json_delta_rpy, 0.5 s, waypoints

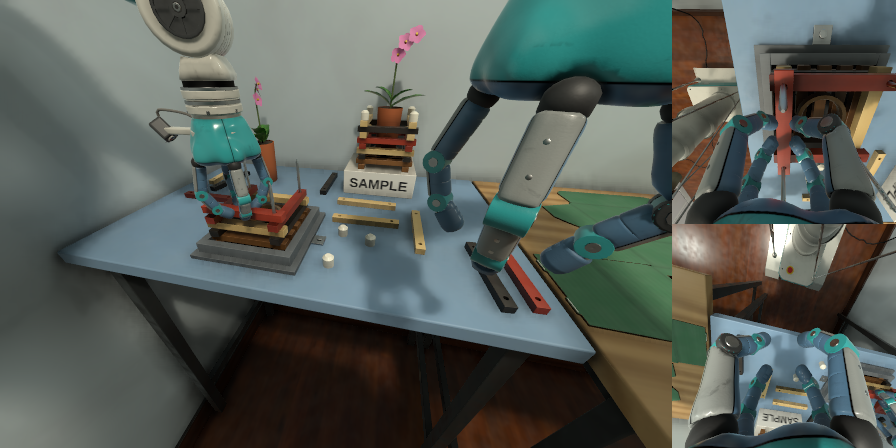R 300 -59 164, 1 0 -100, 50 86 1, 44, tips 0 -28 123, 28 0 123, 0 29 123, -28 0 123. L 422 222 84, 1 1 -100, 71 71 1, 21, tips 0 17 122, 17 0 122, 0 -17 122, -17 0 122. Base. Head 12 33. Camera 164 19 246, 82 18 -54, 22 -98 0

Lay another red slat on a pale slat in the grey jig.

{"right": {"position": {"x": 0.3, "y": 0.0, "z": -0.1}, "index": {"index_x": 0.6, "index_y": 0.0, "index_z": 0.1}, "middle": {"middle_x": 0.0, "middle_y": 0.3, "middle_z": 0.1}, "ring": {"ring_x": -0.3, "ring_y": 0.0, "ring_z": 0.1}}, "left": {"position": {"x": 0.8, "y": 0.0, "z": -1.9}, "grip": 0.31, "thumb": {"thumb_x": 0.0, "thumb_y": 10.2, "thumb_z": 0.7}, "index": {"index_x": 10.0, "index_y": 0.0, "index_z": 0.9}, "middle": {"middle_x": 0.0, "middle_y": -10.6, "middle_z": 0.4}, "ring": {"ring_x": -10.1, "ring_y": 0.0, "ring_z": 0.8}}, "head": {"pan": -0.1, "tilt": 0.0}}
